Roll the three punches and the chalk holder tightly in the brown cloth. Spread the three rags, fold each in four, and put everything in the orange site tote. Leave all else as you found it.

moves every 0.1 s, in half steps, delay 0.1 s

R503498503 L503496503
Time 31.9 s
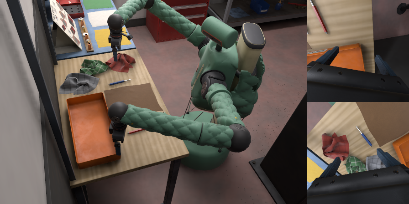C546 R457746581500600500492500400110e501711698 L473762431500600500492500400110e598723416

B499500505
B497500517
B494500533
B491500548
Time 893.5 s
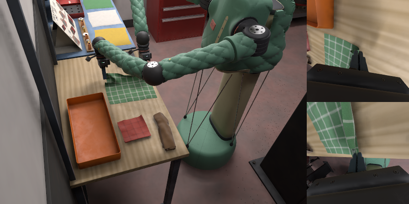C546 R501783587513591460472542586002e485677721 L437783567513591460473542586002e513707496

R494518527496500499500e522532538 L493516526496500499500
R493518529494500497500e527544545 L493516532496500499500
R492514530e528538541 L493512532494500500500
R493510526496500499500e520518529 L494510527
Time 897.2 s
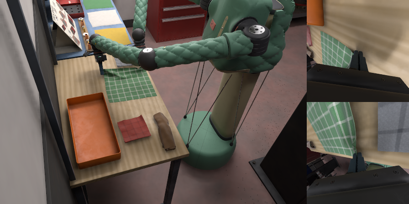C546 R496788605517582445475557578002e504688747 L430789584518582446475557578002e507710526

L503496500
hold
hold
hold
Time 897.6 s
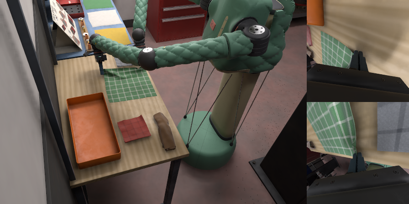C546 R496789605517582445475557578002e504688747 L430789584518582445475558578002e507710527

hold
R506498500
R506498503499500499500e499498499 L503498500
R509498505 L501498501
R509498505
R512500505 L500498500
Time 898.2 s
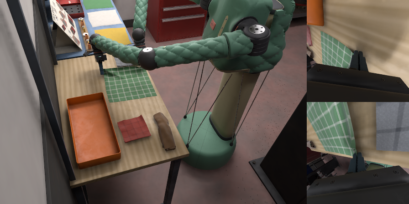C546 R497788606518582445475558578002e505687748 L430789585518582445475558578002e507709527

R509498502
R507498501
hold
hold
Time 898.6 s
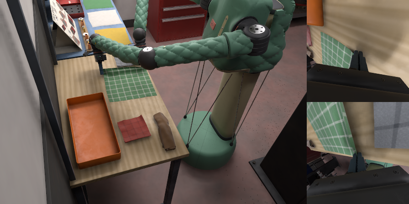C546 R498789607518582445475558578002e506687748 L429789585518582445475558578002e507710528

hold
hold
R504496498500500500511 L503498500500500500511
hold
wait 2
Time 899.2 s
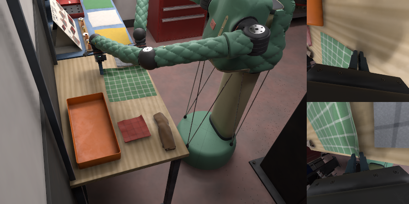C546 R498789607518581445476558578013e506687748 L429789585518582445475558578013e507710528

hold
L504496498
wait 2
R503498500
R501498501 L503496500
R502498504 L502496504
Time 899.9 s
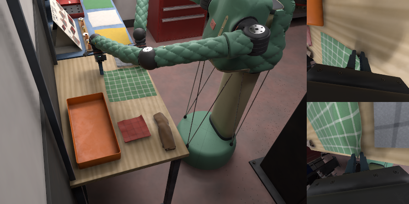C546 R498789607518581445476558578013e506687749 L429789585518582445475558578013e507710528

R500496508 L499496510
R499496513501500501500 L499496513
R498496514 L498496514
R498498514 L498496514
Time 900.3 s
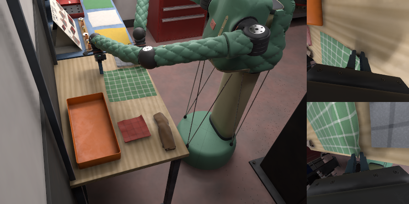C546 R497789609517582445475558578013e508687750 L429789587518582445475558578013e507710530

R498498514 L498496514
R498498514 L498496514
R498496514 L498496514
R501496511 L499496510
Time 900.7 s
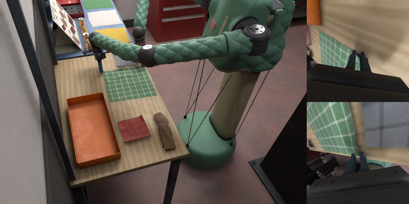C546 R496789613517582445475558578013e510687753 L428789590518582445475558578013e507710534

R502496507 L502496507
R501498501
hold
hold
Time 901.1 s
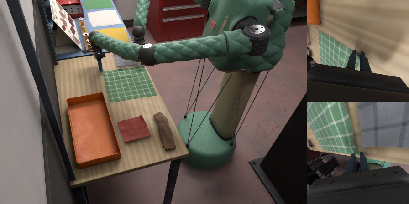C546 R496788615517582445475558578013e512687754 L427789592518582445475558578013e507710537

hold
R501488501503498503540 L504488501504500501540
R500478503506494505540 L504476501507498504540
R496462504510492507540 L507462501509494508540
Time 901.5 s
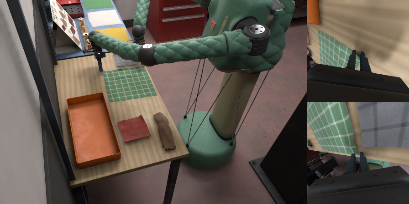C546 R495787615517583446474556578013e512687754 L427787592517583447475556579013e507710536

R495454506513490509537e493474493 L510454501512490511540e497484479
R490456505513486512500 L511456502513486512524e499486477
R489464501512482514500 L513462501513482512500e500494479
R489472498509478514500 L519470493513476512500e503506470
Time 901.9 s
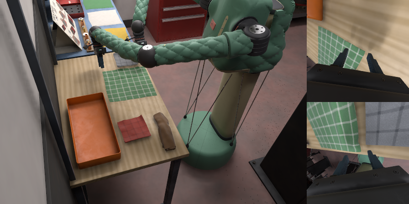C546 R493779616515588455463547580058e511682754 L429779593514588455464547581058e506706527

R489478498508474512500 L525476482511474512500e508506456
R487480496508472512500 L531478471509472514500
R486482495506472514500 L535478464509472514500
R484484494506472514500 L540480455511472512500
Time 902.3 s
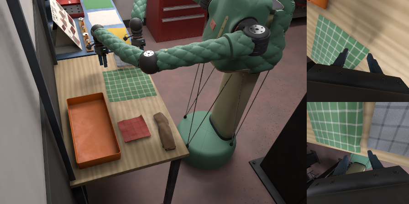C546 R490775616514592463445539574058e508678751 L433775589513593464445537575058e508705515

R483484495506474514500 L543482452509472511500
R481486494506474514500 L545484447509472511500
R481488494506472514500 L545488447509472511500
R481490494508472512500 L545490444511472512500e531514423
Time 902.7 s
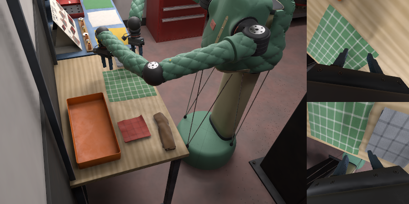C546 R486773615512594469428529563058e505676747 L442772579511596473428526565058e513708496

R481492494508472512500 L545492447509472514500
R480494493506472514500e474488469 L545490447508472512500
R480496493506474514500e476486473 L544494454509472511500
R478496494506472511500e474488466 L543496455509472508500
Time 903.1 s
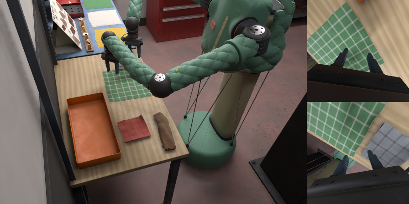C546 R481772614508597476414519548058e501673743 L451770568506598481415515550058e521710478

R481498491506470508500 L542500460506470505500
R481498488507470507500 L540500461504470504500
R481500488507470507500 L540500461504470504500
R482502484507470507500 L540502461504470504500
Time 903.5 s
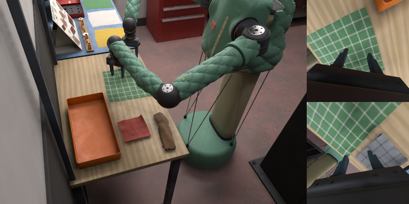C546 R476772612507598482405512529058e497671737 L459771560505599487405508531058e529713465

R481502483507470507500 L543502461506470505500
R481502480507470507500 L543504461507470504500
R483504480507470507500e468492449 L542506462506470503500
R482506478507470507500 L543508464504470504500
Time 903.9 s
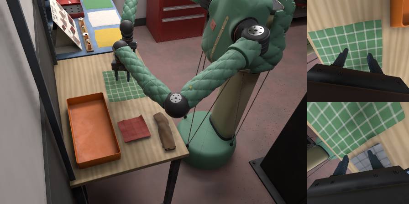C546 R472773608506599489401507508058e492670730 L467772552504600492401504510058e538717455

R480506477509470508500 L542508462504470504500
R479508476509472508500 L543512464504470504500
R480510474507470507500 L542514465506470503500
R482510475506472505500 L541512467506472505500
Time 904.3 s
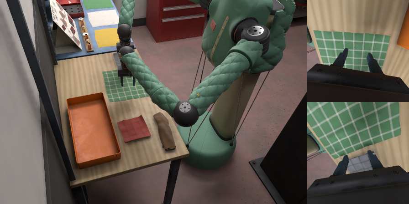C546 R467775603503600496401502487058e486668721 L476775544502600496401501488058e548721446

R483510477506476505500 L537512468504474504500
R489506482506482505500 L529510477503482503500
R491504489504486504500e484500467 L520506486501488501500e516502488
R497500495e489500477 L511502494501494501500e505500497
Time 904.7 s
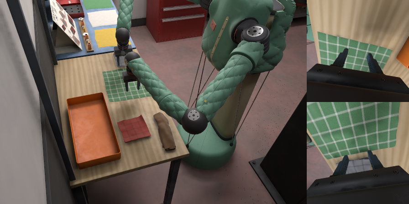C546 R464778599500600500404500471058e482668713 L482777539500600499404499472058e557725439

Re492502485
R503498500
hold
hold
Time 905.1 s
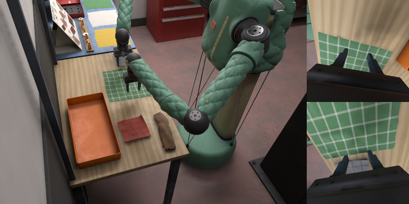C546 R463778599500600500405500469058e481667711 L483778538499600500405499470058e559724438

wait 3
R501496501
L501498501
hold
hold
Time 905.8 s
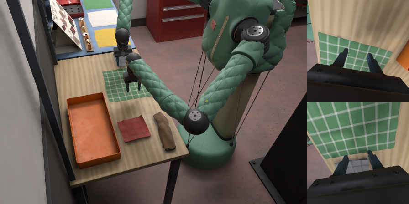C546 R463778599500600500405500469058e481667711 L483778538499600500405499470058e559724438

hold
R503500500500500500496 L504500498500500500496
R504504501 L504506498
R504514501500502500500 L503516500
R504524501500504500500 L501524499500502500500
